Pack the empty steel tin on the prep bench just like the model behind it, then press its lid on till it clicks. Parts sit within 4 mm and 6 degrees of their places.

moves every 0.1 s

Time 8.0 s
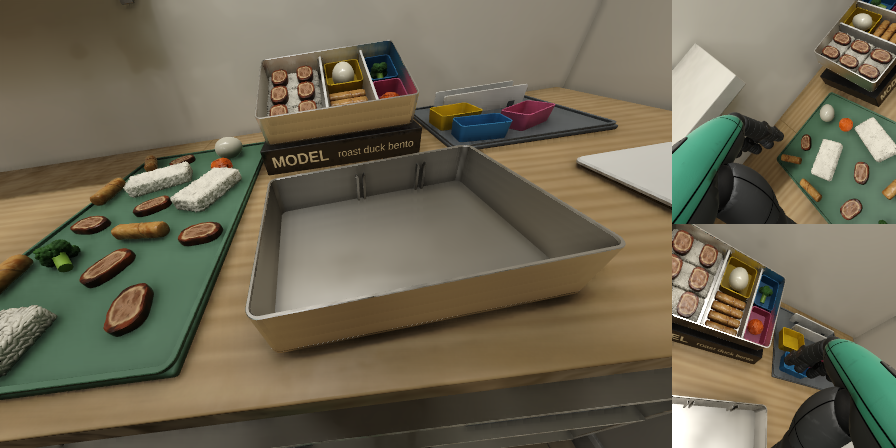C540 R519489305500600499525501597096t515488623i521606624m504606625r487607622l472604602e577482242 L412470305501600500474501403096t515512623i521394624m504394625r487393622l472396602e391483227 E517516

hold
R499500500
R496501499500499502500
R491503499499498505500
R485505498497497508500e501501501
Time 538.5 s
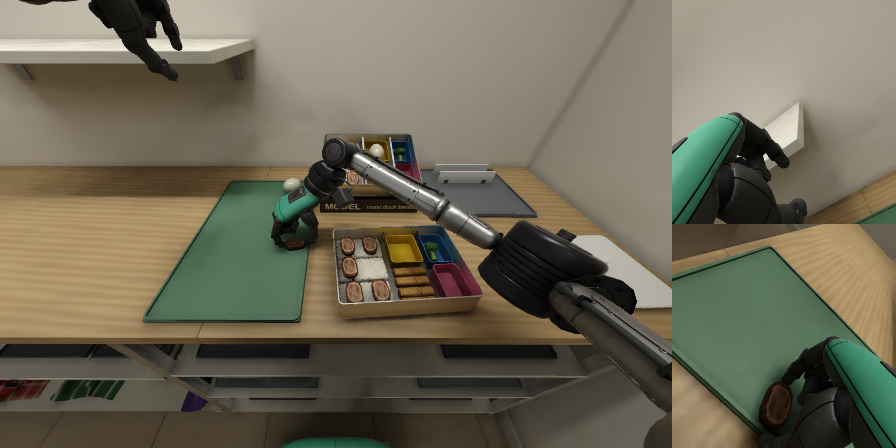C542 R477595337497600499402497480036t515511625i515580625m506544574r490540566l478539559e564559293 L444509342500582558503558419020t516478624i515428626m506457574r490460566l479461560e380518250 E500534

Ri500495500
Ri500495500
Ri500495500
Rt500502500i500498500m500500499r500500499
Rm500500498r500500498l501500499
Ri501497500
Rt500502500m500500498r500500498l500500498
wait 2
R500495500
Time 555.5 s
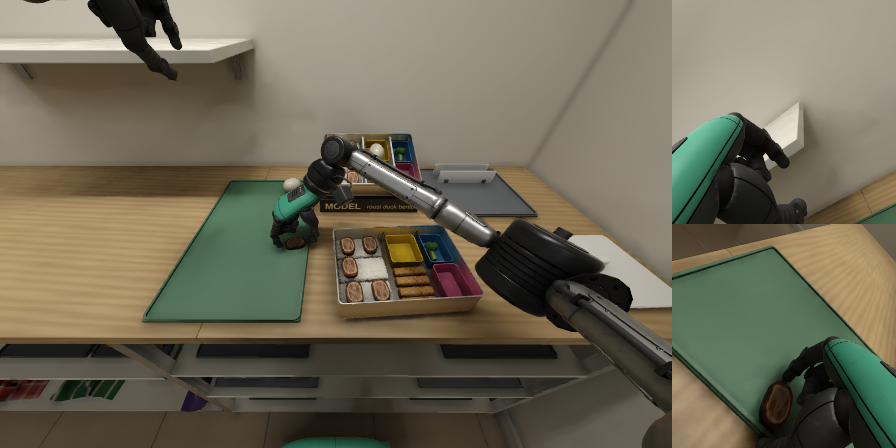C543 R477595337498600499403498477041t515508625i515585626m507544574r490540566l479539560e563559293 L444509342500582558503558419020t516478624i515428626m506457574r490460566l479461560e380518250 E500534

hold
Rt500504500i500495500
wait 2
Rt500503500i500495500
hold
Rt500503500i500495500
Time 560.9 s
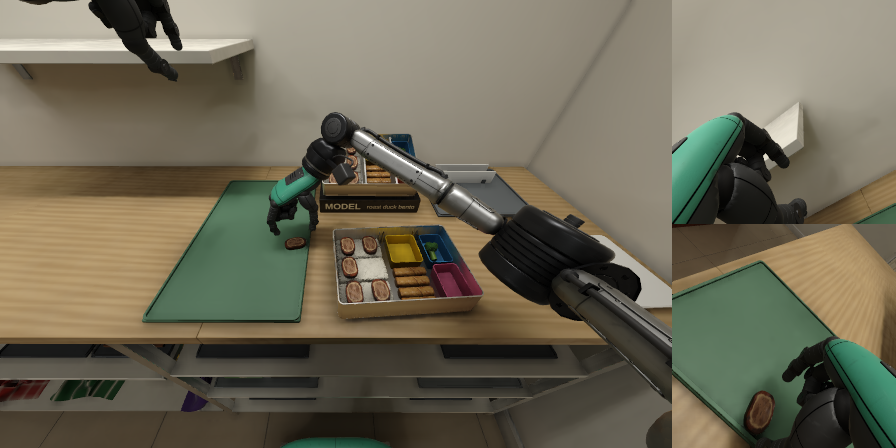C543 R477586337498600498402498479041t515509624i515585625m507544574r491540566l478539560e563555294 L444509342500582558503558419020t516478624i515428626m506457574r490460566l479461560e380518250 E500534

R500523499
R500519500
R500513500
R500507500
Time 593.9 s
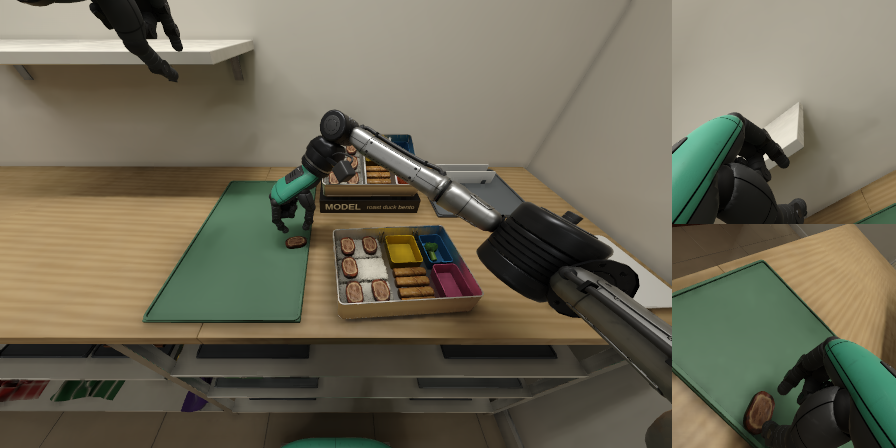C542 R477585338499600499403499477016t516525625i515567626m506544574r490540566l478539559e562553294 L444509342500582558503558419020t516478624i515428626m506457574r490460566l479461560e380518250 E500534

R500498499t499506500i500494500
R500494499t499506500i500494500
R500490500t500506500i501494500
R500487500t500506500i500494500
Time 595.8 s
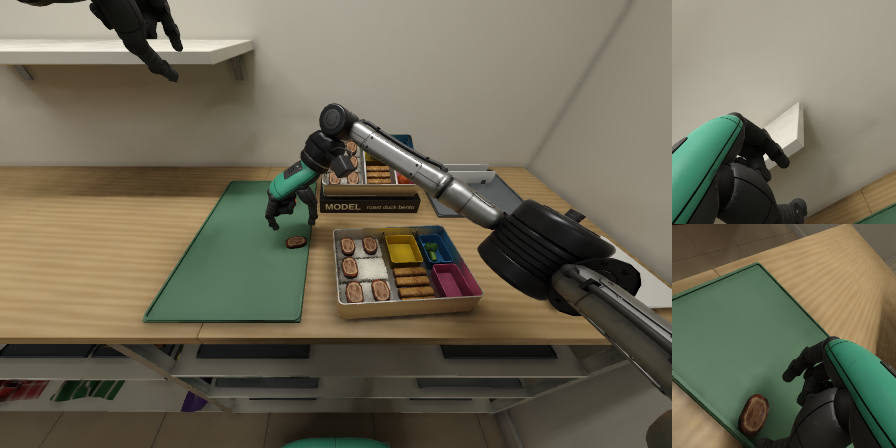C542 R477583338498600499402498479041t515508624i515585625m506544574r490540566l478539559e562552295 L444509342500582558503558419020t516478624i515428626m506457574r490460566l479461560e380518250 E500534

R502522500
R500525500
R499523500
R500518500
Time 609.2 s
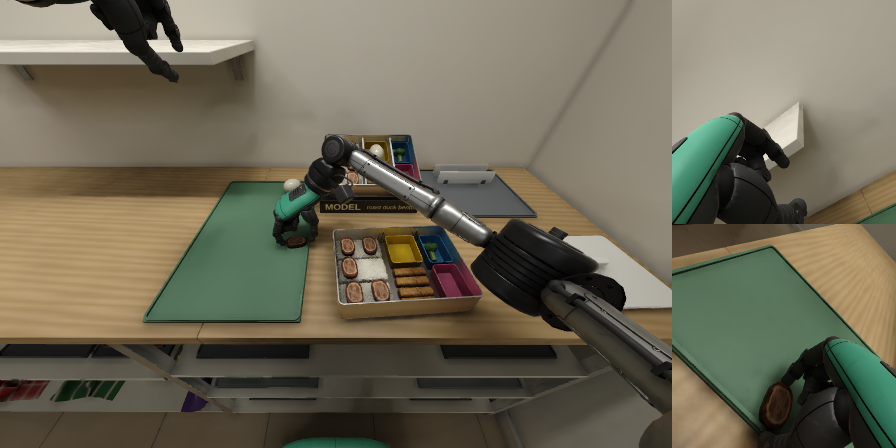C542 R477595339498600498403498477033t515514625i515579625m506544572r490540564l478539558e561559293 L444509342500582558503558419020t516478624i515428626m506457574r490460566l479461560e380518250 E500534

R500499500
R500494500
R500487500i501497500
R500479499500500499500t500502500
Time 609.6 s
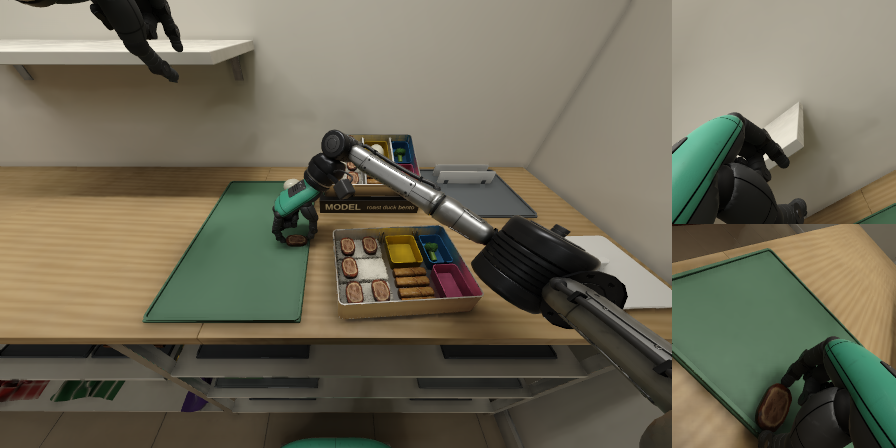C542 R477592339498600498403498477031t515515625i515578625m506544571r490540564l478539558e561558293 L444510342500582558503558419020t516478624i515428626m506457574r490460566l479461560e380518250 E500534

R500474499i500497500e501485504
R500481500t500502500i500498500
Rt500501500i499500500m500500503r500500502l501500502
R500500500500500500500t500505500i500495500
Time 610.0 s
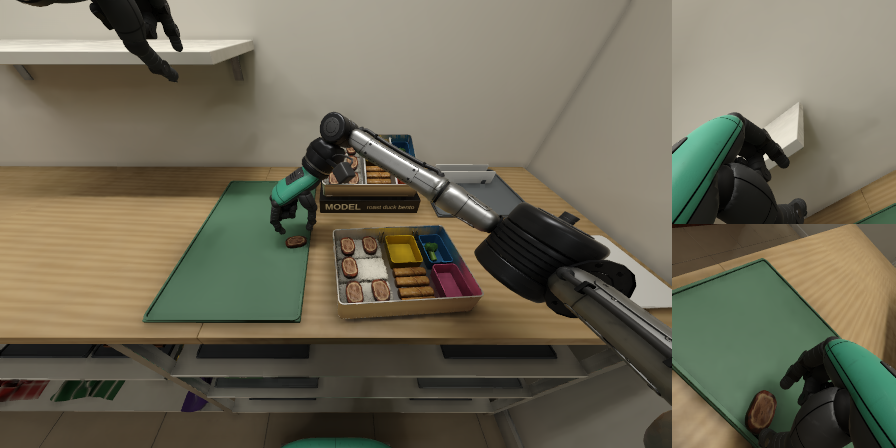C542 R477586338499600498403499477028t515517625i515576625m506544573r490540565l479539559e561553294 L444509342500582558503558419020t516478624i515428626m506457574r490460566l479461560e380518250 E500534

hold
Rt500505500i500495500m500500501
Rt500505500i500495500
Rt500505500i500495500
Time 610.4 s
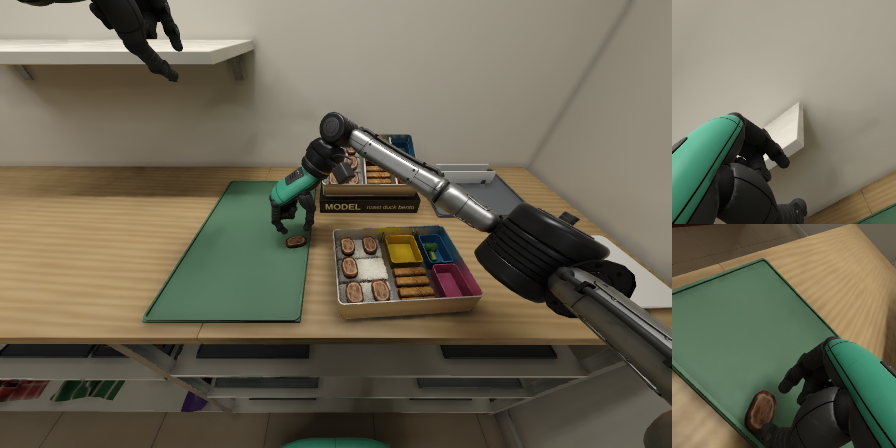C542 R477586338499600498403499477019t515523625i515569625m506544574r490540566l479539559e561553294 L444509342500582558503558419020t516478624i515428626m506457574r490460566l479461560e380518250 E500534

Rt500505500i500495500
Rt500505500i500495500
R500499500t499505500i500495500
R500495500t499505500i500495500
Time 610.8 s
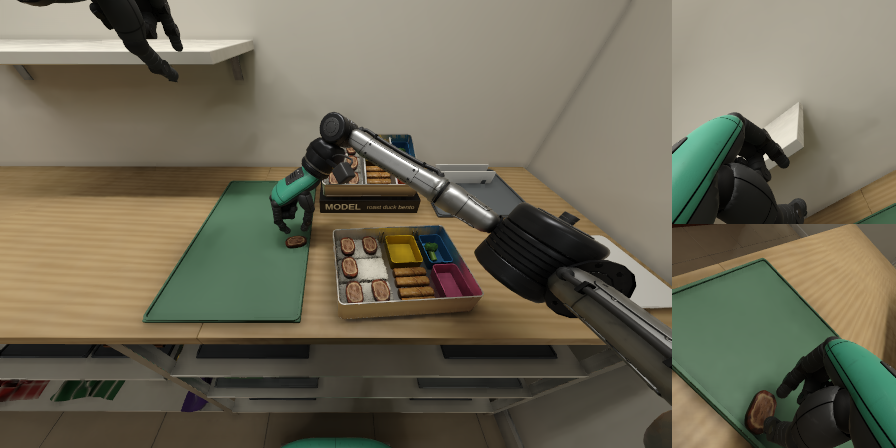C542 R477586338499600498403499477010t515529625i515563626m506544574r490540566l479539559e561553294 L444509342500582558503558419020t516478624i515428626m506457574r490460566l479461560e380518250 E500534

R500490500t500505500i501495500
R500486499t500505500i500494500
R500484499t500499500i499503500
R498488500500499500500t500491500i499510500
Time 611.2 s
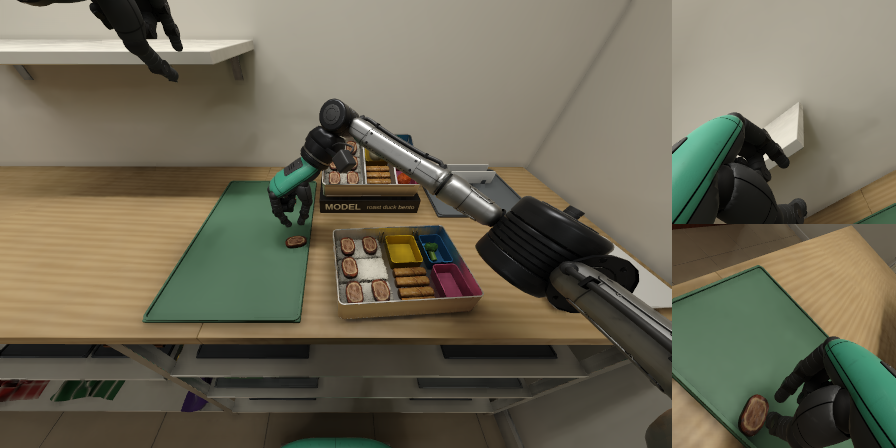C542 R477580338499600499403499477005t515532625i515561626m506544574r490540566l479539559e561551295 L444509342500582558503558419020t516478624i515428626m506457574r490460566l479461560e380518250 E500534

R496495500t500485500i499516500
R497499500500499500500t500482500i500518500
Rt500483500i500517500
hold
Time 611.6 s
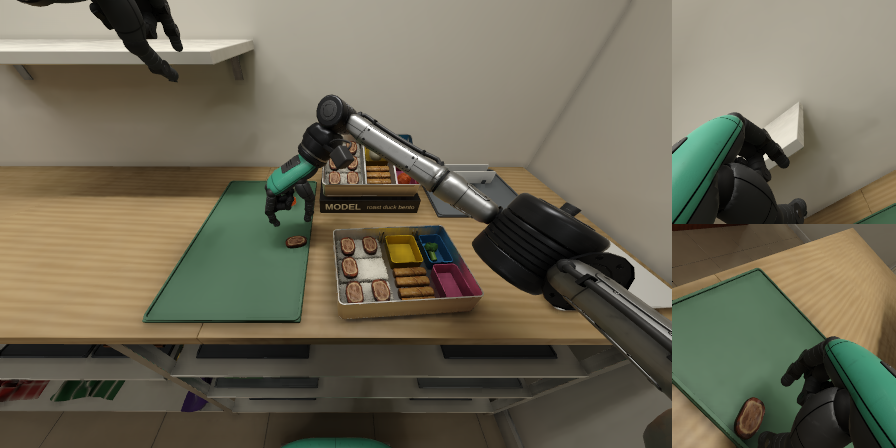C542 R476580339499600498403499475036t515512625i515582626m506544574r490540566l479539559e560550295 L444509342500582558503558419020t516478624i515428626m506457574r490460566l479461560e380518250 E500534

hold
hold
hold
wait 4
R502506499
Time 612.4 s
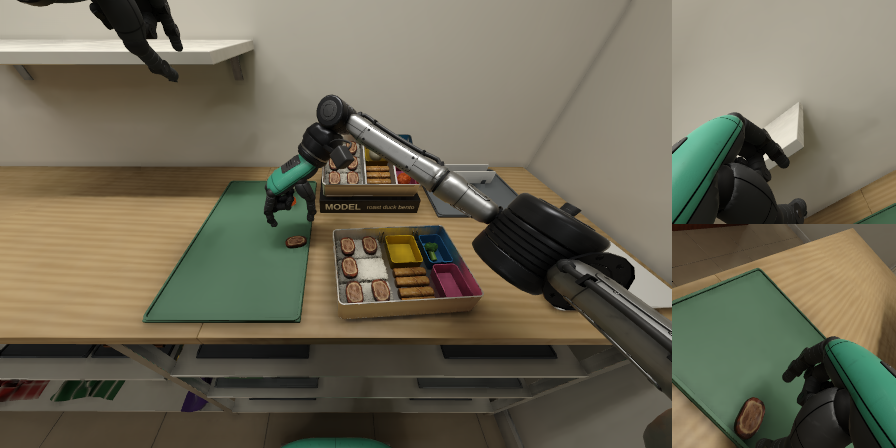C542 R476580339499600499403499475042t515508625i515585626m506544574r490540566l479539559e560551295 L444509342500582558503558419020t516478624i515428626m506457574r490460566l479461560e380518250 E500534

R503512499501501501500
R503519500
R502523500
R501525500
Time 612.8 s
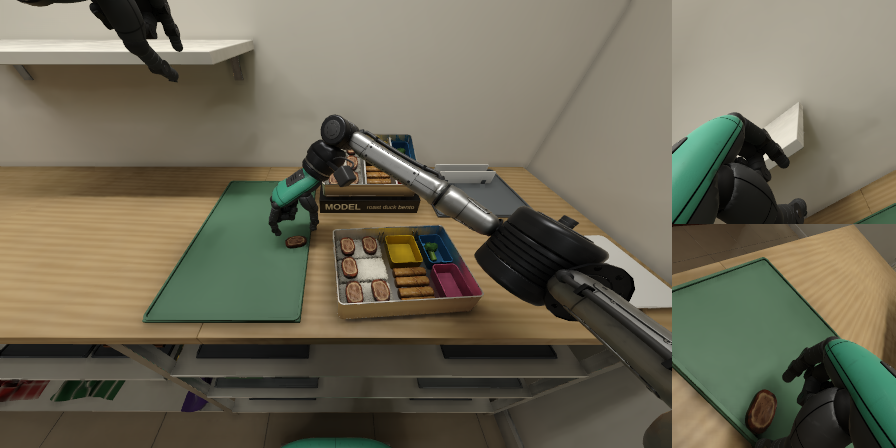C542 R477588338498600499403498476042t515508625i515585626m506544574r490540566l479539559e562555294 L444509342500582558503558419020t516478624i515428626m506457574r490460566l479461560e380518250 E500534

R500524500
R499518500
R500512500
R500506500
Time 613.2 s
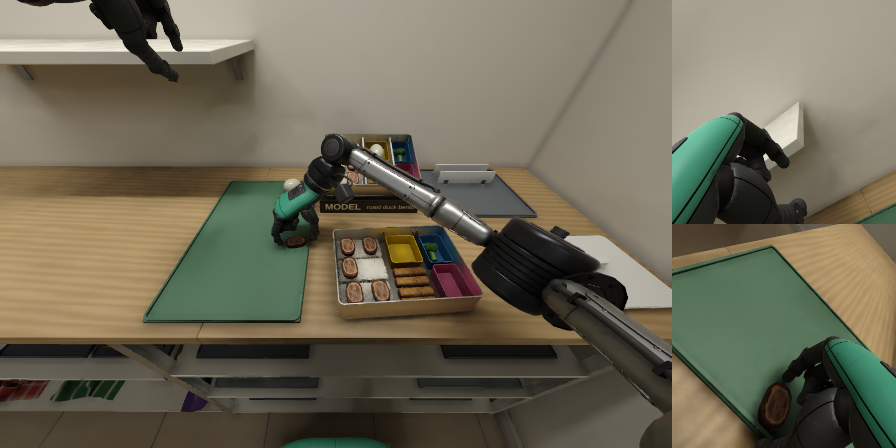C542 R477595339498600499403498476042t515508625i515585626m506544574r490540566l479539559e562558293 L444509342500582558503558419020t516478624i515428626m506457574r490460566l479461560e380518250 E500534

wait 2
Rt500501500i500498500
Rt500503500i500496500
hold
Rt500503500i500496500
Rt500503500i500496500
Ri500496500
Rt500503500i500496500
Rt500503500i500496500
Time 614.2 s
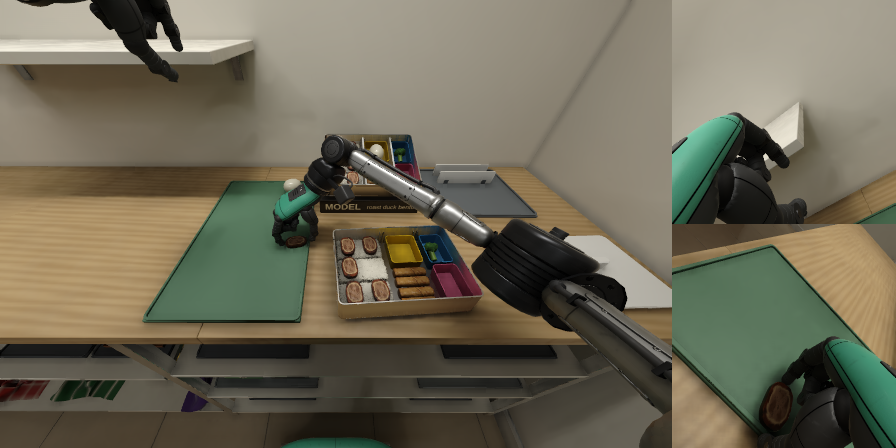C542 R477595339498600499403498476035t515513625i515581626m506544574r490540566l479539559e562559293 L444509342500582558503558419020t516478624i515428626m506457574r490460566l479461560e380518250 E500534

Rt500499500i500495500
hold
Ri500494500
hold
Ri501498500
Rt500502499i501497499m500500499l500500499
Rm500500498r500500499
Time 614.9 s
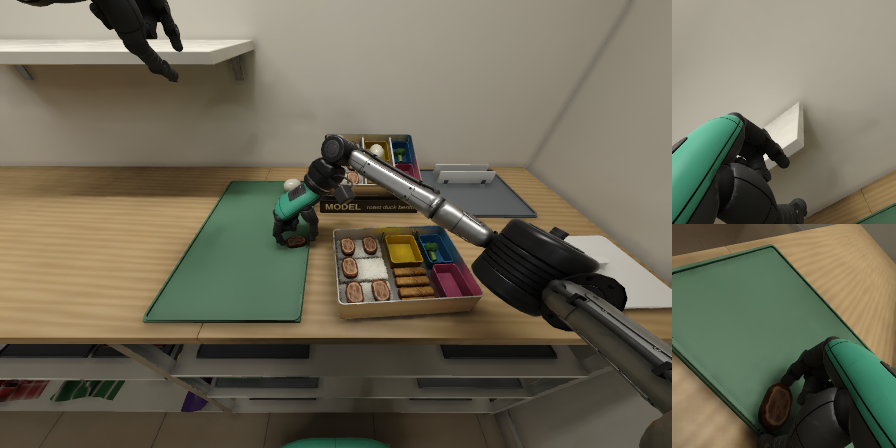C542 R477595339498600499403498476034t515512624i515579625m506544574r490540566l479539559e562559293 L444509342500582558503558419020t516478624i515428626m506457574r490460566l479461560e380518250 E500534

Rr500500498l500500498
Rt500501500m500500498
hold
hold
R501494500
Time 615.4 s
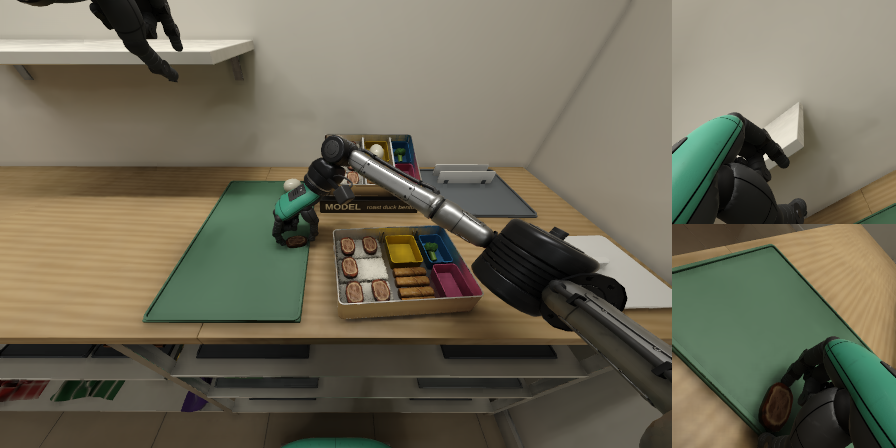C542 R477595339498600499403498476033t515513624i515578625m506544572r490540564l478539558e562559293 L444509342500582558503558419020t516478624i515428626m506457574r490460566l479461560e380518250 E500534

R500487500
R500478500500500499500i500497500
R500474499t500501500i500497500e499484505
R500476500i500498500
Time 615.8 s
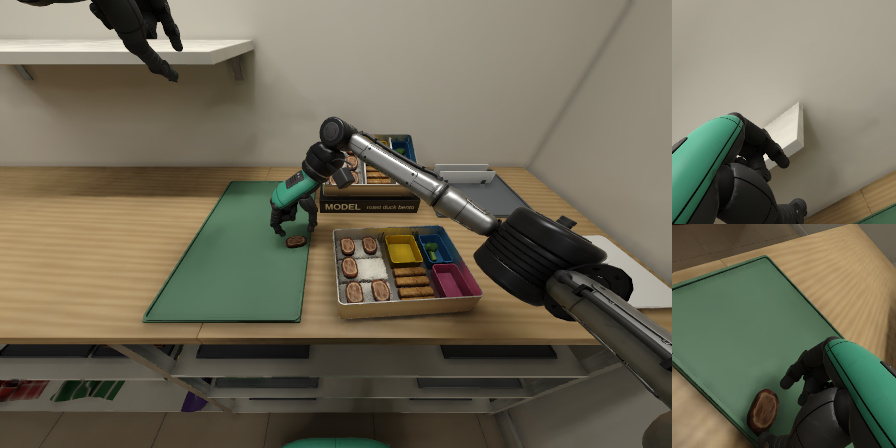C542 R477586339499600499403499476031t515514624i515575625m506544572r490540564l478539558e561555294 L444509342500582558503558419020t516478624i515428626m506457574r490460566l479461560e380518250 E500534

R500488500i500500501m500500503r500500502l500500502
Rt500505500i500496500
R500500500
Rt500505500i500494500
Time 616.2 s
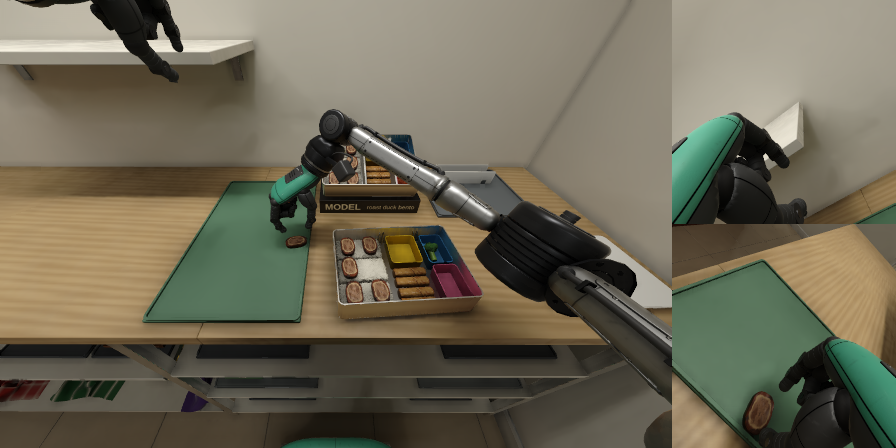C542 R477585339499600499403499476025t515518624i515572625m506544574r490540566l478539559e561553294 L444510342500582558503558418020t516478624i515428626m506457574r490460566l479461560e380518250 E500534

Rt500504500i500496500
Rt500504500i500496500
Rt500504500i500495500
Rt500504500i500495500
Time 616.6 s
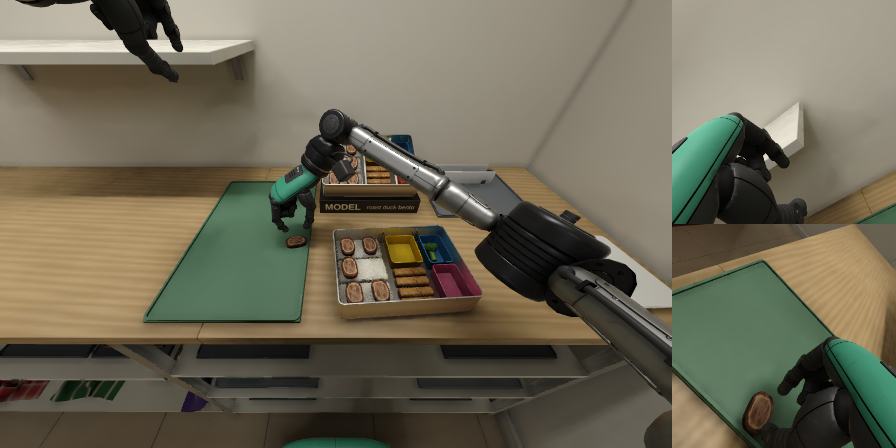C542 R477585339499600499403499476018t516522624i515567626m506544574r490540566l478539559e561553295 L444509342500582558503558419020t516478624i515428626m506457574r490460566l479461560e380518250 E500534

R500497500t500504500i500495500
R500493500t499504500i500495500
R500488500t499504500i500495500
R500486499t500501500i500502500
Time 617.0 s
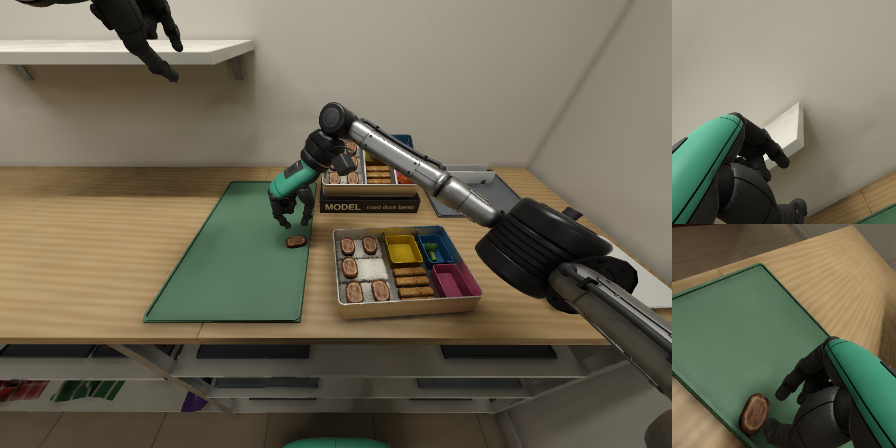C542 R477581339499600499403499476011t515527624i515561626m506544574r490540566l478539559e561552295 L444509342500582558503558419020t516478624i515428626m506457574r490460566l479461560e380518250 E500534

R499490499t500494500i499512500
R497496500t500488500i499518500
Rt500483500i500520500
R498500500i500514500
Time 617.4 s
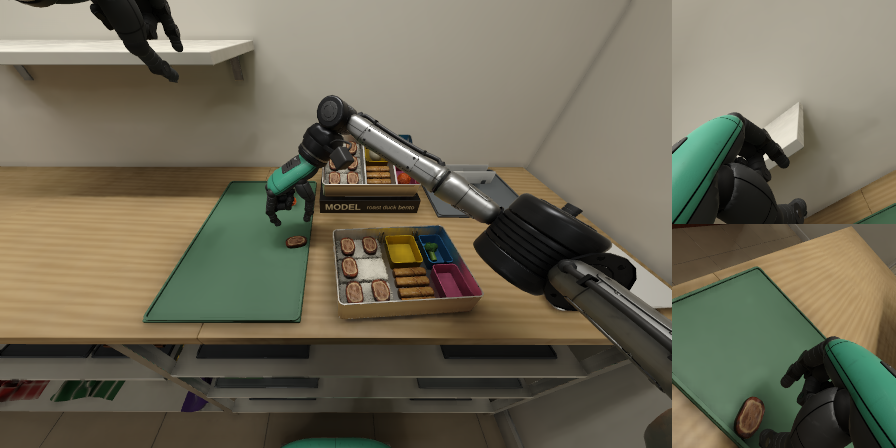C542 R476580339499600499403499476034t515513624i515581626m506544575r490540566l478539559e560551295 L444510342500582558503558419020t516478624i515428626m506457574r490460566l479461560e380518250 E500534

hold
hold
R503506499499500500500
R505513499499500501500
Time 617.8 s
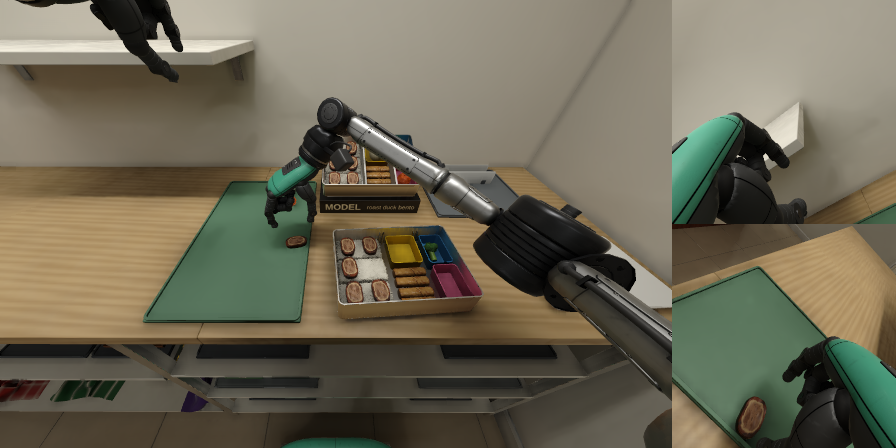C542 R477581339499600498403499476041t515509624i515585626m506544575r490540566l478539559e560551295 L444509342500582558503558419020t516478624i515428626m506457574r490460566l479461560e380518250 E500534

R504520500
R501522500
R500524500
R500523500
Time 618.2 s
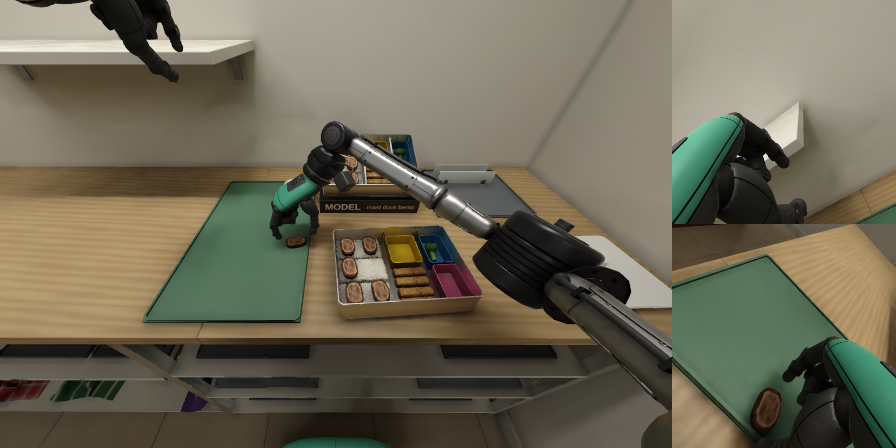C542 R477591338498600498403498476041t515508624i515585626m506544575r490540566l478539559e561556294 L444510342500582558503558419020t516478624i515428626m506457574r490460566l479461560e380518250 E500534

R501518500
R500512499
R500506500
R500502500
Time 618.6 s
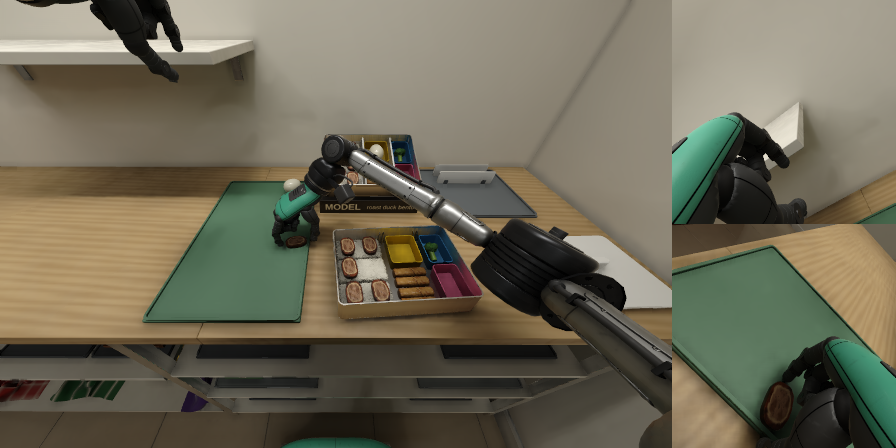C542 R477595339498600498403498476041t515508624i515585626m506544575r490540566l478539559e561558293 L444509342500582558503558419020t516478624i515428626m506457574r490460566l479461560e380518250 E500534

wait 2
R500500500
R500501500t500504500i500499500
Rt500506500i500497500
hold
Rt500504500i500496500
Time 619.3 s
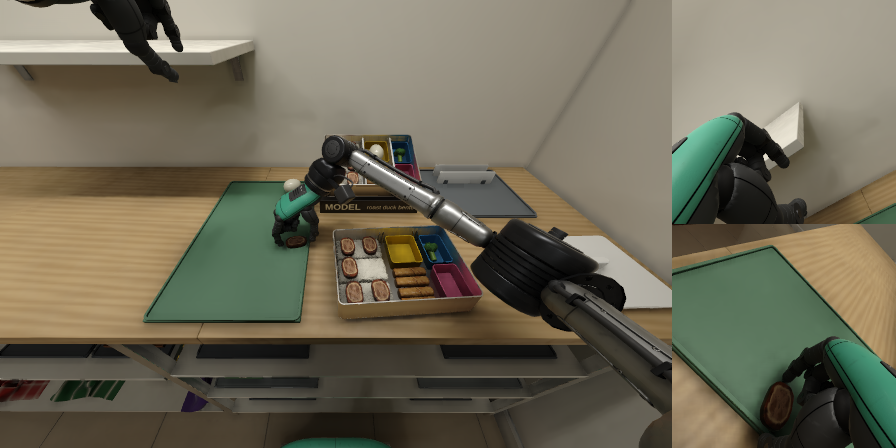C542 R477595339498600498403498476037t515513624i515585626m506544575r490540566l478539559e561559293 L444509342500582558503558419020t516478624i515428626m506457574r490460566l479461560e380518250 E500534

Rt500503500
Rt500498500
Ri500496500
hold
hold
Ri500496500
Rt500502500i500499500m500500499
Rm500500498r500500499l501500499
Rr500501498l501500498
Rm500500498
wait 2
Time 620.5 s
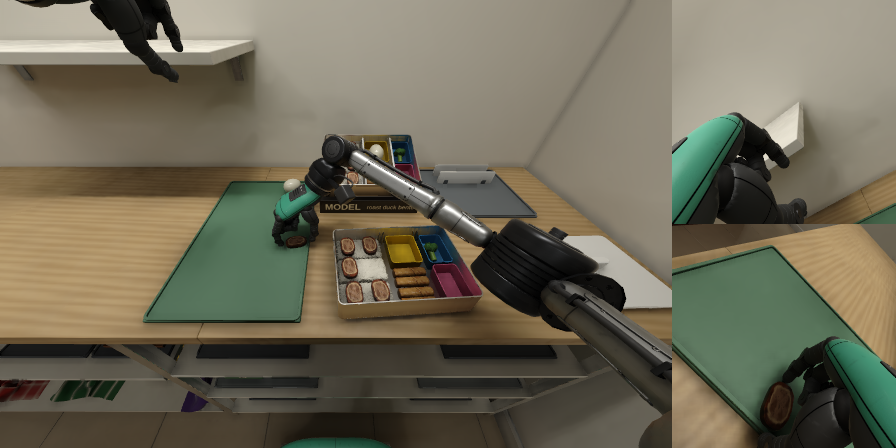C542 R477595339498600498403497476036t515513624i515585626m506544572r490541564l479539558e561559293 L444509342500582558503558419020t516478624i515428626m506457574r490460566l479461560e380518250 E500534

hold
Rt500498500i500499500m500499501r500500501l500500501
Rt500496500i501500500m500500502r500500502l500500502
Rt500496500i500501500m500500502
Rt500497500
Rm500500501
hold
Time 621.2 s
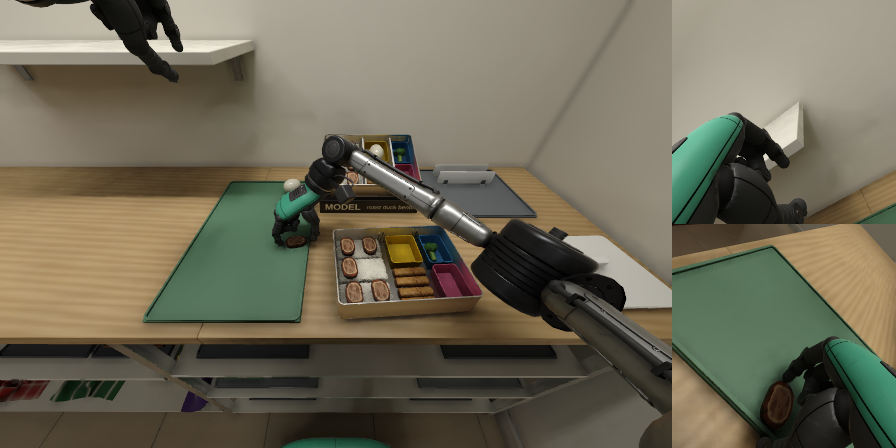C542 R477595339498600498403497476041t515509624i515585625m506544574r490541566l479539559e561559293 L444509342500582558503558419020t516478624i515428626m506457574r490460566l479461560e380518250 E500534

R500497500
R500491500
R500482500
R499473499500501499500e501485504
